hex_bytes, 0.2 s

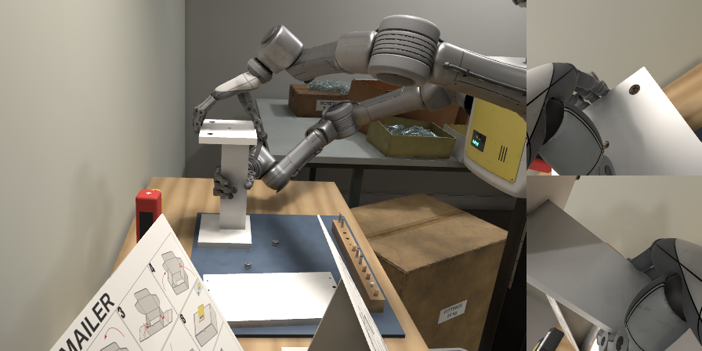R -37 436 1090, 27 4 -96, -96 1 -27, 22, tips 15 28 131, 25 71 132, 7 60 133, -11 68 128. L -68 308 1130, -2 100 -1, 100 2 7, 104, tips 7 21 127, 25 -121 130, 7 -120 131, -11 -121 127. Base. Camera 590, 2 35 94, 100 -6 0

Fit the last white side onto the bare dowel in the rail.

800800800800800800EE28008008008008008008008008008008008007FE7FB7CF8227FB7FD0008199237B780B75F7D18017A77F87FE7CA7F2800800800
